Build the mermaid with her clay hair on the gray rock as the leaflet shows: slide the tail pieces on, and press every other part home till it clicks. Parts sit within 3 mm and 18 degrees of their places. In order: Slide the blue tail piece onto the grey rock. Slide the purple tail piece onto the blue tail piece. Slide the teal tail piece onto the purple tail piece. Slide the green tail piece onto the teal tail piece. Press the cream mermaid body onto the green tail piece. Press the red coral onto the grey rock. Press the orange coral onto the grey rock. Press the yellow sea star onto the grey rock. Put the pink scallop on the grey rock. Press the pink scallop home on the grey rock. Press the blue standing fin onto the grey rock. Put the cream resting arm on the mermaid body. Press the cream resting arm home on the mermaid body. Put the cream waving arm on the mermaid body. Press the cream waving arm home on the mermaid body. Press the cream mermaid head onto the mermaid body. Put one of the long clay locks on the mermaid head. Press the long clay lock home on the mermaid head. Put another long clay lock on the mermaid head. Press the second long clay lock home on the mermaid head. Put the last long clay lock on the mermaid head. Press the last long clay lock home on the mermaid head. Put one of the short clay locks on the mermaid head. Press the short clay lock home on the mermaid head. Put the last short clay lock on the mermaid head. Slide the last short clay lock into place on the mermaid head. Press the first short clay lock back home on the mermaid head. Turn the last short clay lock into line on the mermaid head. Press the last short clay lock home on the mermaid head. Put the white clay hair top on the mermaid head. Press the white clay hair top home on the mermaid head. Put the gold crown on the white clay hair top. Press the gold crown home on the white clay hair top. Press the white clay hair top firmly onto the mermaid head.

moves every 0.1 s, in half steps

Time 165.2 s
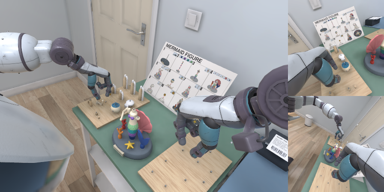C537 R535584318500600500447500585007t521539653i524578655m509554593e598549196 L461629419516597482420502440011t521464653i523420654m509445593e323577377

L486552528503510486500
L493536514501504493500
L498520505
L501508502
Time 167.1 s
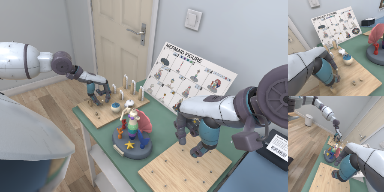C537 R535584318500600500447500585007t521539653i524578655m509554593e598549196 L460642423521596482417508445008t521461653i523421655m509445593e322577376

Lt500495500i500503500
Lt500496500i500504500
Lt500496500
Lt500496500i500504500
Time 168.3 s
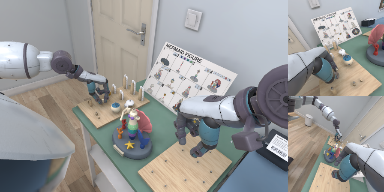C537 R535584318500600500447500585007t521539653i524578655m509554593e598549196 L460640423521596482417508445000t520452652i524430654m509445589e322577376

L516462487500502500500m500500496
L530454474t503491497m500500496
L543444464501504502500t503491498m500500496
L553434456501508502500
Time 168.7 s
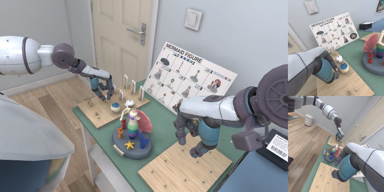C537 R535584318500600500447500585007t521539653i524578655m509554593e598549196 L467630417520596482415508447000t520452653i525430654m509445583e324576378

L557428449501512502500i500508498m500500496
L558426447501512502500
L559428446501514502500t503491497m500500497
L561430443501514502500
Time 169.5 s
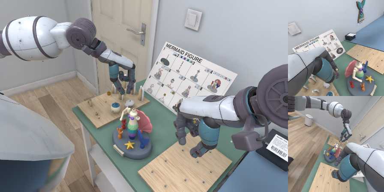C537 R535584318500600499447501585007t521539653i524578655m509554593e598549196 L492601393514597480406506465000t520452653i524430655m509445579e346576397

L567450434501516502500e582476549
L569454429501516502500
L570468424500514500500
L566482421500512500500
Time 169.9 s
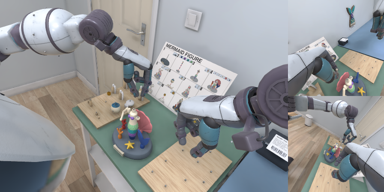C537 R535584318500600499447500585007t521539653i524578655m509554593e598549196 L506593378511597480403505475000t520452653i524430655m509445579e364572406

L555504420500510500500
L538522421500510500500t504491497m500499499e559494520
L514532437500508500500e530496509
L495534454
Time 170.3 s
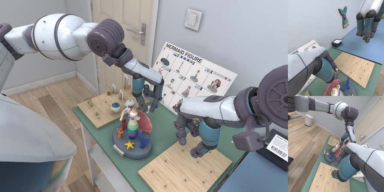C537 R535584318500600500447500585007t521539653i524578655m509554593e598549196 L512598363508598480402505482000t521452653i524430655m509444579e377570411

L489526474
L489516485
hold
L499504498
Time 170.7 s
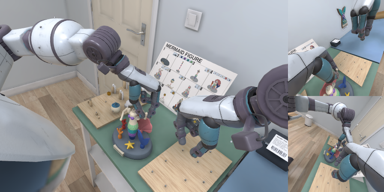C537 R535584318500600500447500585007t521539653i524578655m509554593e598549196 L511600360509598480402505482000t521452653i524430655m509444579e375571411

L500502500
hold
hold
L498492496500498500500
L499482492500494500500
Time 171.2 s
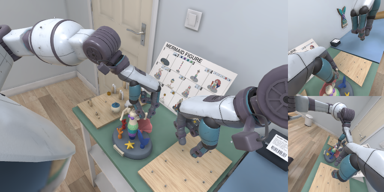C537 R535584318500600500447500585007t521539653i524578655m509554593e598549196 L510600360509597479402505481000t521452653i524430655m509444579e375571411

L500474485502488499500
L503472481503484501500
L514478481504478500500
L522492486503474501500
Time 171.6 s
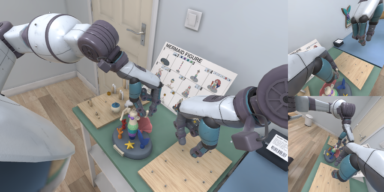C537 R535584318500600500447500585007t521539653i524578655m509554593e598549196 L511595357511598482405505470000t521452653i524430655m509444578e380568412

L515510500503474501500
L498524512504474500500
L486528517504478500500
L480524515503484501500e481500497
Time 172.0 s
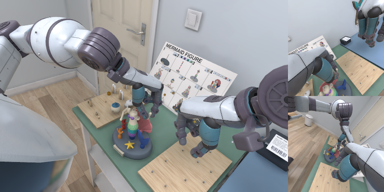C537 R535584318500600500447500585007t521539653i524578655m509554593e598549196 L512599358514598487412506453000t521452653i524430655m509444578e383568413

L482516510502490499500
L488508507502494499500
hold
L498502501
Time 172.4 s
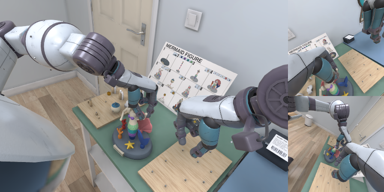C537 R535584318500600500447500585007t521539653i524578655m509554593e598549196 L510601360515598488414506449000t521452653i524430655m509444578e380568412

L500502500
hold
hold
Lt504491497
hold
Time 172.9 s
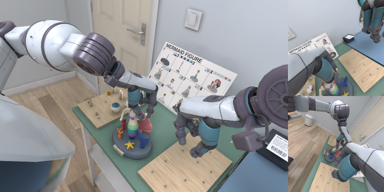C537 R535584318500600500447500585007t521539653i524578655m509554593e598549196 L510601360514598488414506449000t521452653i524430655m509444578e380568412

hold
L500502500
L500504500
L500508500
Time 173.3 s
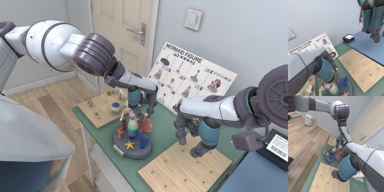C537 R535584318500600500447500585007t521539653i524578655m509554593e598549196 L510602360514598488414506449000t522453653i524430655m509444578e380568412

L500508500
L500508500
L500506500
L500506500
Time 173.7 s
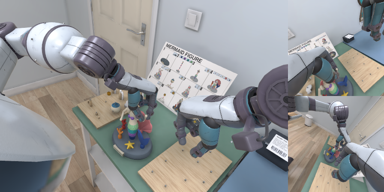C537 R535584318500600500447500585007t521539653i524578655m509554593e598549196 L510603360514598488414506449000t522453653i524430655m509444578e380569412

L500508500
L500508500
L500508500
L500506500500498500500
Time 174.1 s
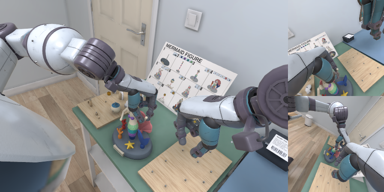C537 R535584318500600500447500585007t521539653i524578655m509554593e598549196 L510605360514598488414506449000t522452653i524430655m509444578e380570412

hold
hold
hold
L500494500
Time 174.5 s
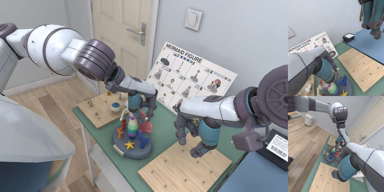C537 R535584318500600500447500585007t521539653i524578655m509554593e598549196 L510605360514598488415506448000t522452653i524430655m509444578e380570412

L500486500
L500482500
L500482500
L500488500
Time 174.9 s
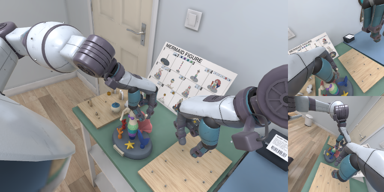C537 R535584318500600500447500585007t521539653i524578655m509554593e598549196 L510602360514598488415506448000t522452653i524430655m509444578e381569412

hold
hold
hold
L500502500497504499500
L498504501493508494500
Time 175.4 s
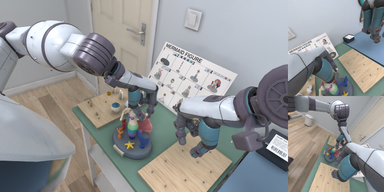C537 R535584318500600500447500585007t521539653i524578655m509554593e598549196 L510601360514598487414506449000t522452653i524430655m509444578e380569412

L497508503493508494500
L497510503496504495500
L500510500
L502508499
